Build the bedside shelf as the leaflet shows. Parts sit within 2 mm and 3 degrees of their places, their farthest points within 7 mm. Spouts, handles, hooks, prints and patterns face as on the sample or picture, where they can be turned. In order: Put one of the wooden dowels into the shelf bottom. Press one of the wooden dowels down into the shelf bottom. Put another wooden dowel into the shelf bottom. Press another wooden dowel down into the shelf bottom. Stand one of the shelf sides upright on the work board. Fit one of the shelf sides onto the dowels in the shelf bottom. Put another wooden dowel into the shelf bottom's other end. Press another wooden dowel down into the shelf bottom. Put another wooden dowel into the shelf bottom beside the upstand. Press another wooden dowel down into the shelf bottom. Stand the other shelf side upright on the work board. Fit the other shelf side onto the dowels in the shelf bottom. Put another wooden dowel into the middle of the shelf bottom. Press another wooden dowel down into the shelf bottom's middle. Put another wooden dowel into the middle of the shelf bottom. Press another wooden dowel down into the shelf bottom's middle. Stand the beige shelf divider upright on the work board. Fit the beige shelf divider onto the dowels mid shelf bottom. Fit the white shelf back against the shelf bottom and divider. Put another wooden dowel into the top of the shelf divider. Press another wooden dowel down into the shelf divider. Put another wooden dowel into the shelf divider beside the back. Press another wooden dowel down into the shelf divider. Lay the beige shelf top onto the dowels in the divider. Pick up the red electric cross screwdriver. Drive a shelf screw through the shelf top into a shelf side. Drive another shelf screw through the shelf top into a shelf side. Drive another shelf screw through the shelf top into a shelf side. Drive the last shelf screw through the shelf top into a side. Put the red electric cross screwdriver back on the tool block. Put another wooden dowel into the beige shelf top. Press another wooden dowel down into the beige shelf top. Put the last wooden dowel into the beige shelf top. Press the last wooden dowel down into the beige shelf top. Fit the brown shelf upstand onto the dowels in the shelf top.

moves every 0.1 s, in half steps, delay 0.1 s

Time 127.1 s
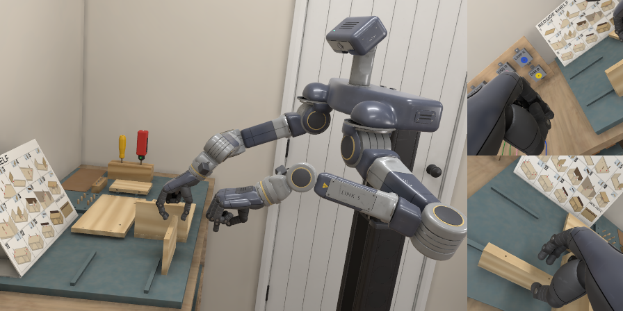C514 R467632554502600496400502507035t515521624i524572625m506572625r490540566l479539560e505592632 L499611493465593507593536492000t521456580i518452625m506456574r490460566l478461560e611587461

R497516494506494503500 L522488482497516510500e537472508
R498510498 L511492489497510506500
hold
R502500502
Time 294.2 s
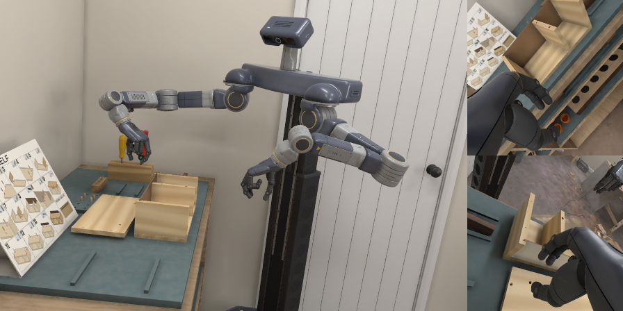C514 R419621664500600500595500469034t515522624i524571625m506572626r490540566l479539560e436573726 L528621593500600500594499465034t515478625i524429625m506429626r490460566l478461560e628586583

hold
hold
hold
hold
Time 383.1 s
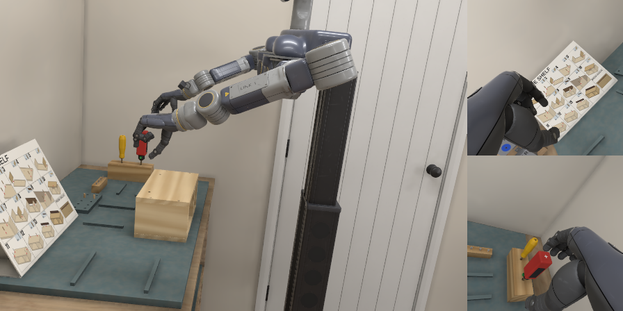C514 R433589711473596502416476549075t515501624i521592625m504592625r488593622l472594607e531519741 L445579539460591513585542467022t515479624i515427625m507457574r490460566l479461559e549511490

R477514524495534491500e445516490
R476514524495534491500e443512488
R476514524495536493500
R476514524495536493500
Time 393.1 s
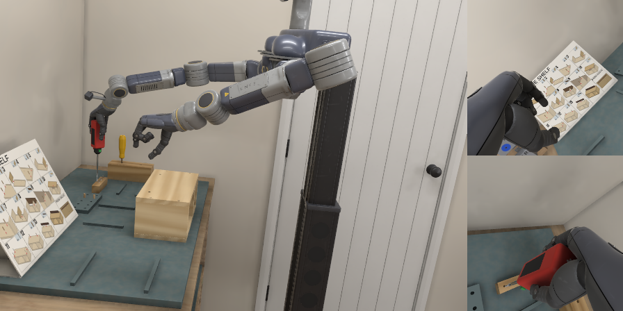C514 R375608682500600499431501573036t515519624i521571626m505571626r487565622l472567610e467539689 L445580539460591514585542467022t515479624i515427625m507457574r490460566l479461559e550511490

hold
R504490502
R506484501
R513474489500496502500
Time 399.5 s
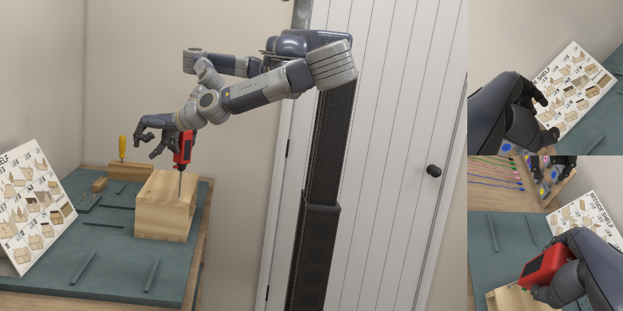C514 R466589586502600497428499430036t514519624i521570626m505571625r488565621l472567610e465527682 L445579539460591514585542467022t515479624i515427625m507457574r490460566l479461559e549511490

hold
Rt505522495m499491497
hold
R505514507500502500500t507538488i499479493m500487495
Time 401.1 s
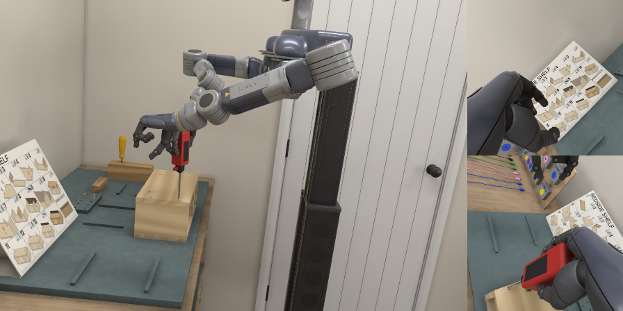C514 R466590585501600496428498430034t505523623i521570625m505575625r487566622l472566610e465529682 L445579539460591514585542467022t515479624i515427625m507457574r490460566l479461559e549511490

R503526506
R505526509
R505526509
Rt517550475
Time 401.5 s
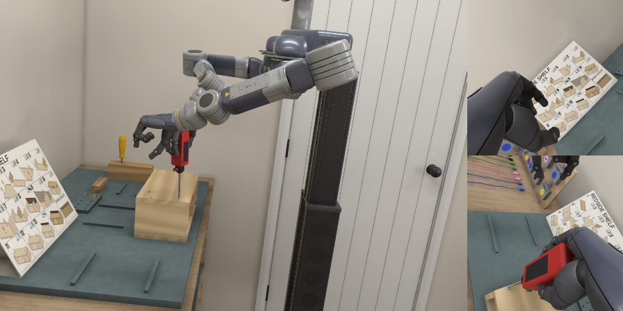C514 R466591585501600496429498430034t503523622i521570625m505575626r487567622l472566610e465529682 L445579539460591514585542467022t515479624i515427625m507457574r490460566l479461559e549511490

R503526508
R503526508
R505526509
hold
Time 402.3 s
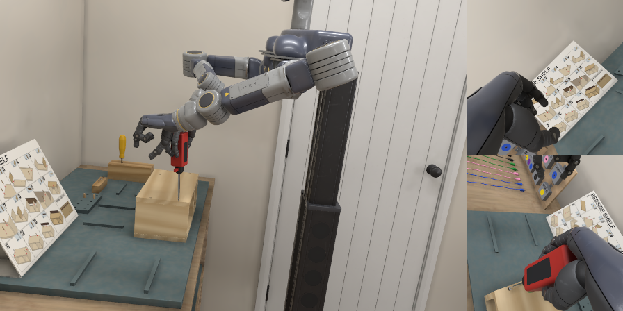C514 R466592585501600496429497430032t498524621i521568625m506575626r487568622l472566610e465530682 L445579539460591514585542467022t515479624i515427625m507457574r490460566l479461559e549511490

R505526509
R505526509
R505526511
R507528511
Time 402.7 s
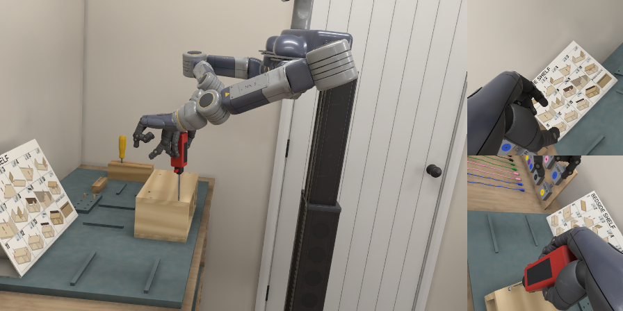C514 R466592585501600496429497430032t496524621i521567625m506575626r487568622l472566610e465530682 L445579539460591514585542467022t515479624i515427625m507457574r490460566l479461559e549511490

hold
hold
R505528509
hold
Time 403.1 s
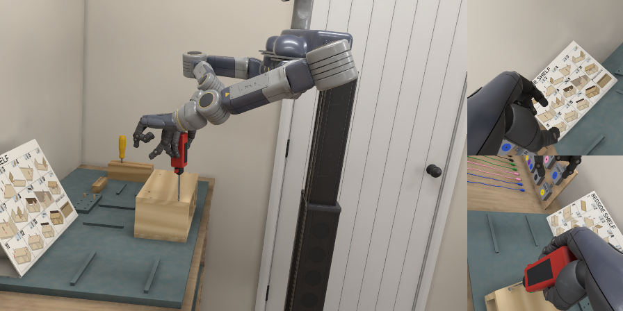C514 R466592585500600495429497430032t496524621i521567625m506575625r487568622l472566610e465530682 L445579539460591514585542467022t515479624i515427625m507457574r490460566l479461559e549511490

hold
R505528511
Rt525549477r501490497
R505528511
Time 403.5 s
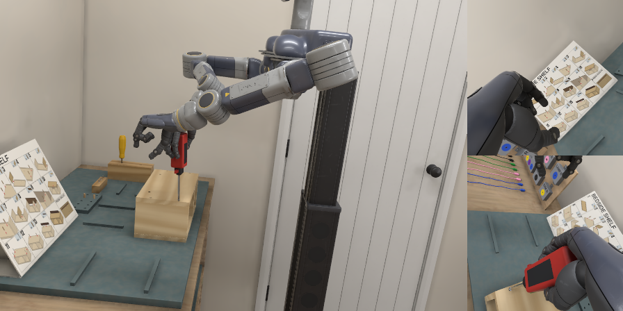C514 R466593585500600495429497430031t494524620i521566624m506575625r487569622l472566610e465531682 L445579539460591514585542467022t515479624i515427625m507457574r490460566l479461559e549511490

hold
R505528511
R505528511
R507528511
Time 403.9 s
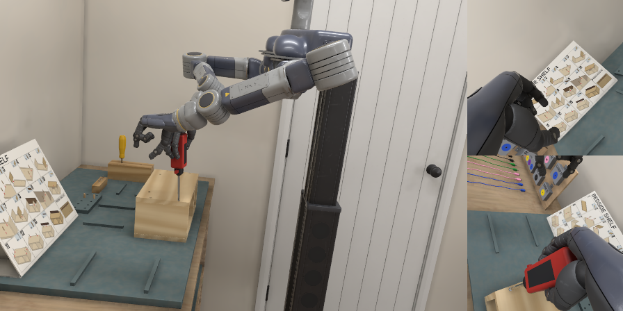C514 R466593585500600495429497429031t493524620i521565624m506575625r486568622l472566610e465531682 L445579539460591514585542467022t515479624i515427625m507457574r490460566l479461559e549511490

R507528511
hold
R505530511
hold
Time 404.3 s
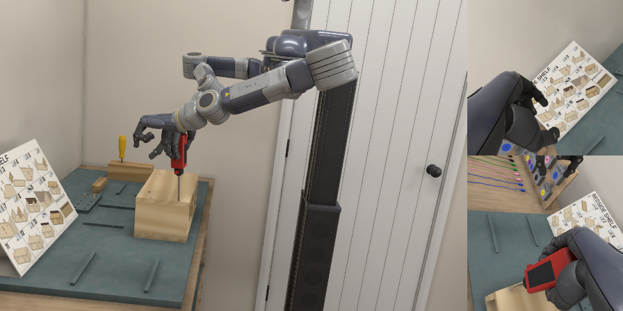C514 R466593585500600495429497429030t492524620i521565624m506575625r486568622l472566610e465531682 L445579539460591514585542467022t515479624i515427625m507457574r490460566l479461559e549511490

hold
hold
hold
R505528513
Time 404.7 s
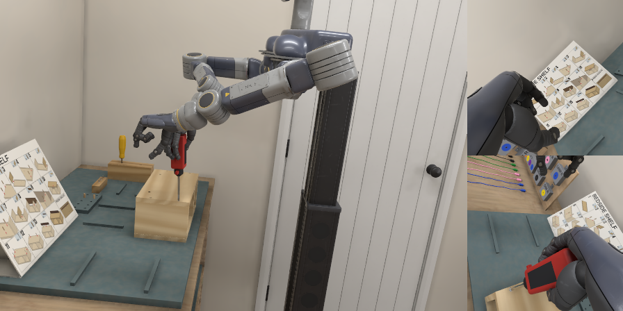C514 R466594584500600495429496429029t490525619i521564624m507575625r486568622l472566610e465532682 L445579539460591514585542467022t515479624i515427625m507457574r490460566l479461559e549511490

R505530513
hold
hold
hold
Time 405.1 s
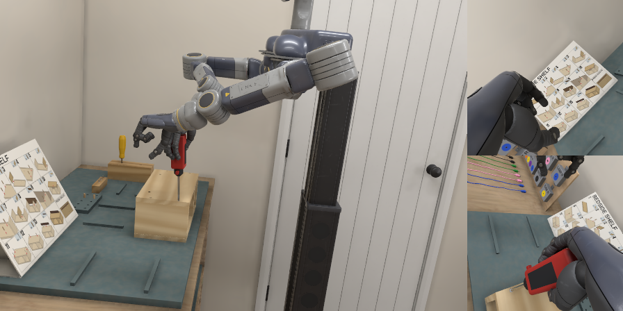C514 R466594584500600494430496429028t489525618i521563624m507574625r486568622l472566610e465532682 L445579539460591514585542467022t515479624i515427625m507457574r490460566l479461559e549511490

hold
R505530513
hold
hold
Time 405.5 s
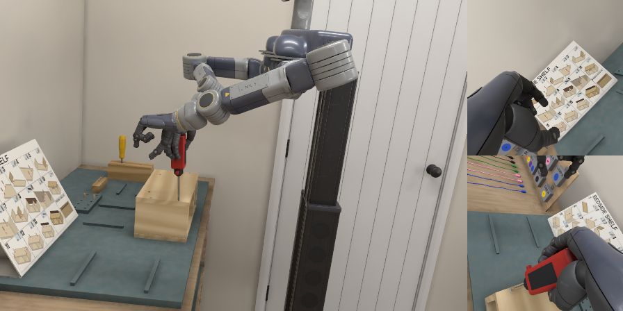C514 R466594584500600494430496429028t489525618i521563624m507574625r486568622l472566610e465532682 L445579539460591514585542467022t515479624i515427625m507457574r490460566l479461559e549511490

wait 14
R505526515t529546482i499479492m497480495r502491497
R505520515t528539488i499482494m497482496r502492498
R505508513t527532493i499486496m497484497r501494498
R505496513t526526496i499490497m497486497r501495499
R505488511t523524497i499491497m497487497r501496499
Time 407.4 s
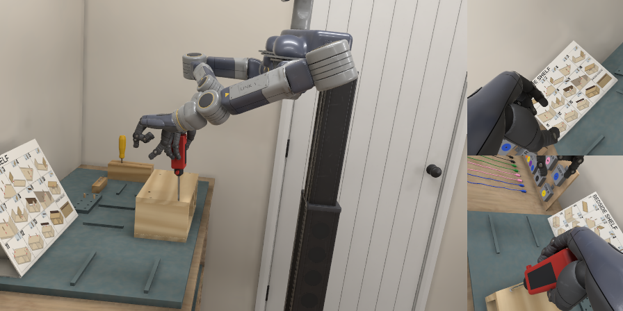C514 R466593585501600495430497429030t491524620i522564624m507575625r487568622l472566610e465532683 L445580538460591514585542467022t515479624i515427625m507457574r490460566l479461559e549511490

R505482507t513523496i499489497m499489498r501499500
R504478500t502522495i498487497m500490498
R504480500t499521495i499485496m500491498r500502501
Rt500520495i499486496m500491498
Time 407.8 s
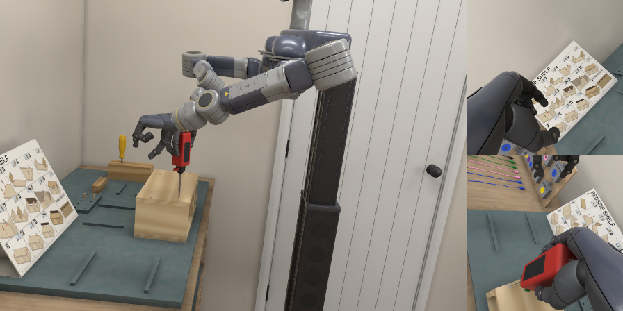C514 R466590586502600497428499431036t506521623i522570626m505574626r488564621l472566610e465530682 L445579539460591514585542467022t515479624i515427625m507457574r490460566l479461559e549511490

Rt503519496
Rt504518497i499489497m500492498
hold
hold
Ri499490497m500492498
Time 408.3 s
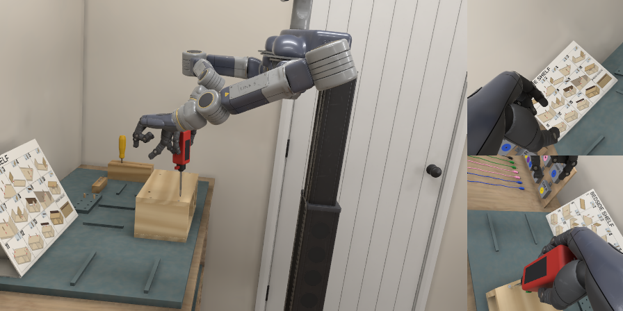C514 R467589586502600497428500431036t502520623i522568625m505574626r487565622l472566610e465529682 L445579539460591514585542467022t515479624i515427625m507457574r490460566l479461559e550511490

R499498508r501500500e502494504
R492498515500502500500e503490512
R479496530500506500500
R463498549500510500500
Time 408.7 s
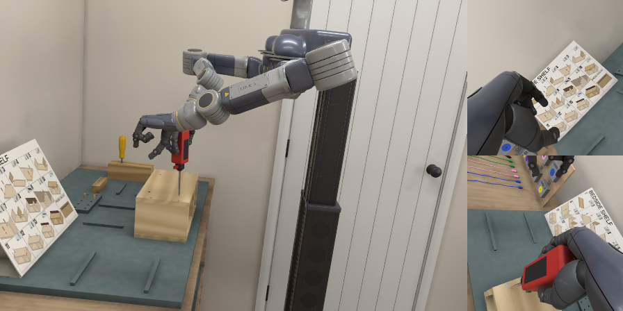C514 R465589588502600497427500432036t503520623i522568625m506574626r488566622l472566610e465528683 L445580538460591514585542467022t515479624i515427625m507457574r490460566l479461559e550511490

R449498565500514500500
R440498576500518500500e523490567
R433496582500518500500e529488567
R431498584502518500500e532490562
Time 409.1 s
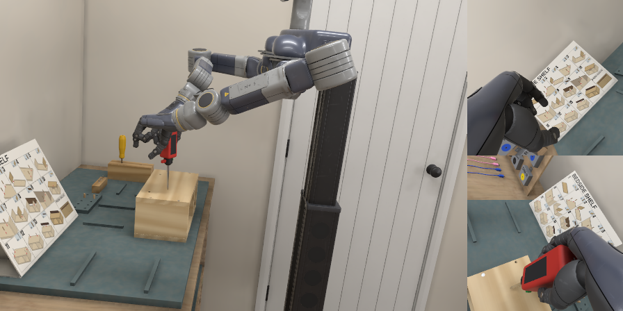C514 R452589602502600497420500440036t503520623i522568625m506574626r488566622l472566610e469527696 L445579539460591514585542467022t515479624i515427625m507457574r490460566l479461559e550511490

R433498582502518500500e532494558
R433498582500518500500e533492552
R431496584500520500500e532494545
R431498584500520500500e528496537
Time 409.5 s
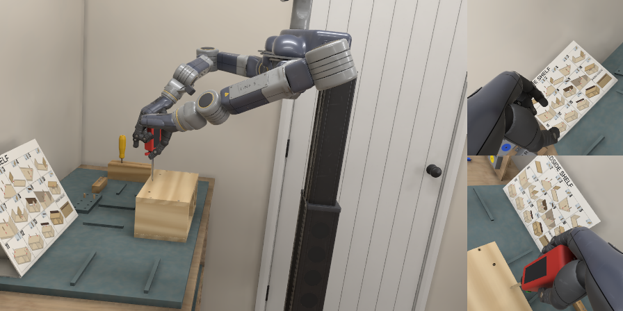C514 R437589619502600497412501452036t503520623i522568625m506574626r488566622l472566610e476525709 L445579539460591514585542467022t515479624i515427625m507457574r490460566l479461559e550511490

R431498582500518502500e525498531
R433498584502518502500e522500524
R433496584502518500500e518500520
R431496582500520500500e515500516
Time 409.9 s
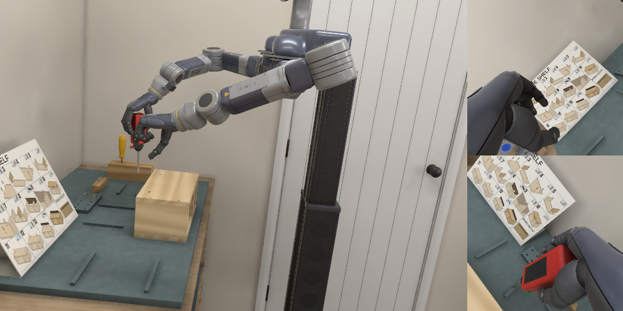C514 R421589637502600497406501465036t503520623i522568625m506574626r488566622l472566610e482525716 L445580539460591513585542467022t515479624i515427625m507457574r490460566l479461559e550511490

R431498582500520500500e509504511
R434502580500518500500e505508507
R436512578500518502500e502512502
R438526576502518502500e496522496
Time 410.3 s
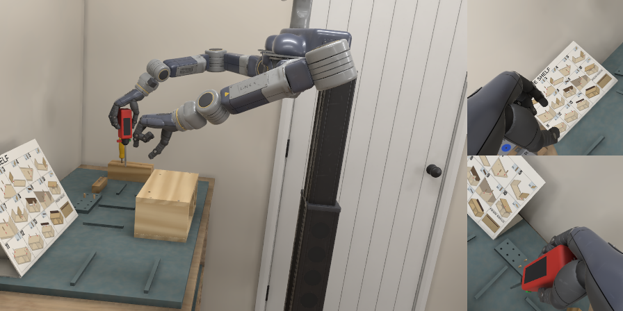C514 R406590655502600496402501479036t503520623i522568625m506574626r488566622l472566610e484526719 L445579539460591513585542467022t515479624i515427625m507457574r490460566l479461559e550511489

R440534574502516500500e493526491
R443544571500516500500e487532485
R443552569500516500500e484536478
R443554569502516500500e479540470
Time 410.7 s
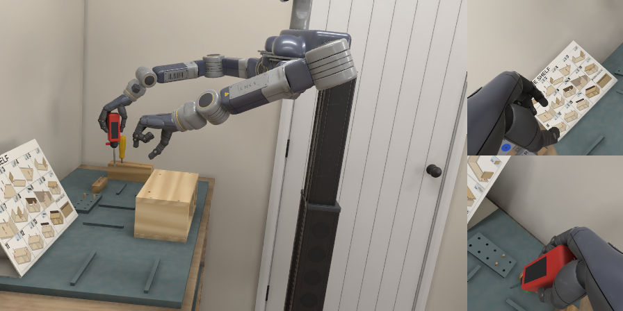C514 R392599671502600497400501491036t503520623i522568625m506574626r488566622l472566610e483531718 L445579539460591513585542467022t515479624i515427625m507457574r490460566l479461559e550511490

R445552567502516502500e475536465
R447550563502514502500
R456544554500512502500
R468538539500510502500
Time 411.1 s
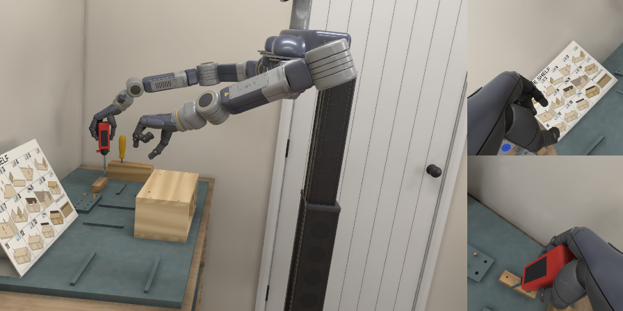C514 R379611685502600497400502502036t503520623i522568625m506574626r488566622l472566610e479540711 L445579539460591513585542467022t515479624i515427625m507457574r490460566l479461559e550511490

R482526522
R495514510502502500500
R502504502
hold
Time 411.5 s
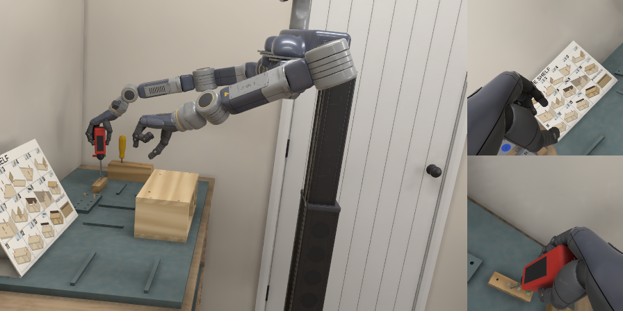C514 R375617690502600497400502506036t503520623i522568625m506574626r488566622l472566610e476545704 L445579539460591513585542467022t515479624i515427625m507457574r490460566l479461559e550511490

hold
hold
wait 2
R504494498
hold
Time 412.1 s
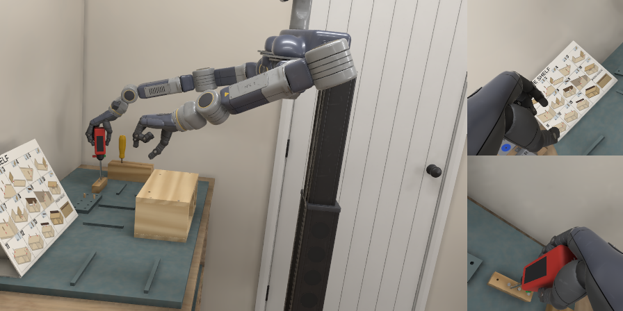C514 R375617689501600497400501506036t503520623i522568625m506574626r488566622l472566610e476545704 L445579539460591513585542467022t515479624i515427625m507457574r490460566l479461559e550511490

hold
hold
R504494496500500504500
R505490492499500506500
R505488492501500506500
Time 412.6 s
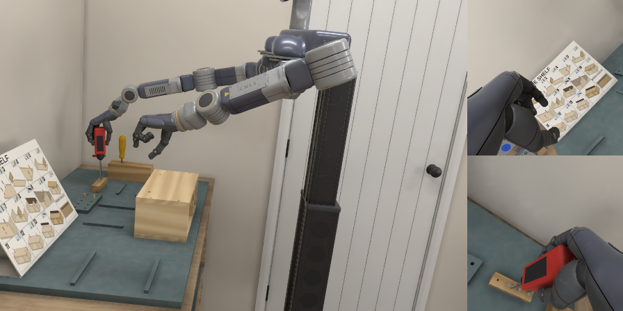C514 R375617689500600497400500506036t503520623i522568625m506574626r488566622l472566610e476545705 L445579539460591514585542467022t515479624i515427625m507457574r490460566l479461559e550511490

R505488492501500506500
hold
hold
hold
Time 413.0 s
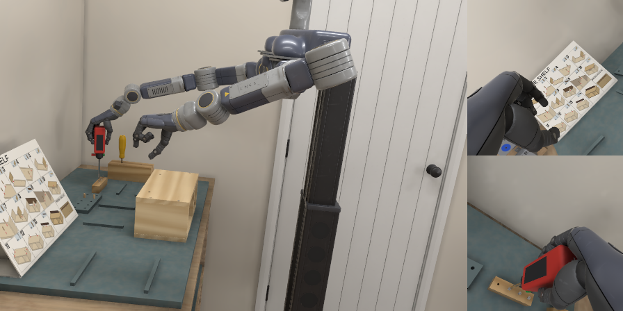C514 R375615687496600498400497506036t503520623i522568625m506574626r488566622l472566610e477544707 L445579539460591514585542467022t515479624i515427625m507457574r490460566l479461559e550511490

hold
R504500500
R506506501
R504508498
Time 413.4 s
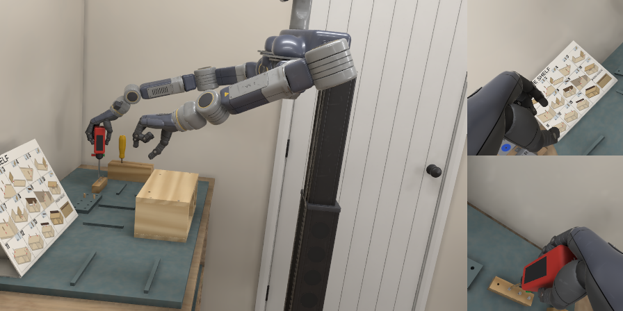C514 R375616687497600498400497506036t503520623i522568625m506574626r488566622l472566610e477544707 L445579539460591513585542467022t515479624i515427625m507457574r490460566l479461559e550511490

R504510500
R502508500
R502510500
R504512498
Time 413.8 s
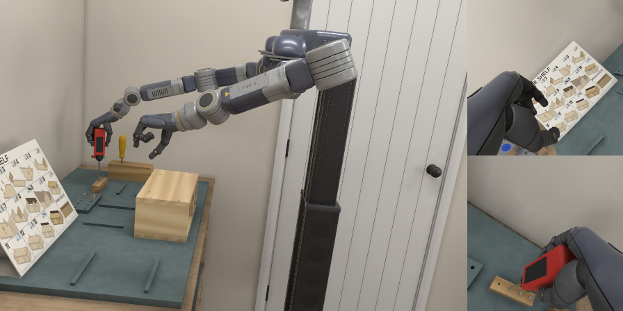C514 R375618687496600498400496506035t503520623i522568625m506574626r488565622l472566610e477546706 L445579539460591514585542467022t515479624i515427625m507457574r490460566l479461559e550511490

R506512497500500500500
R508512501
R507512507
Rt506516497
